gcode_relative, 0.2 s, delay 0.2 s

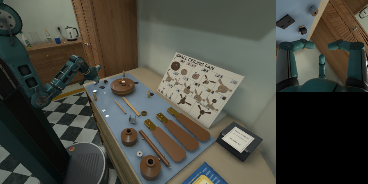R 276 336 122, 10 89 -45, -28 46 84, 38, tips 0 -29 137, 23 13 135, -22 13 135. Base. Camera 536 -562 566, 4 81 -58, 100 -7 -2

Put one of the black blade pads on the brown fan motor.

G91 G1 X-1.5 Y-2.6 Z-12.9 A-7.5 B-7.6 C15.0 S41.8
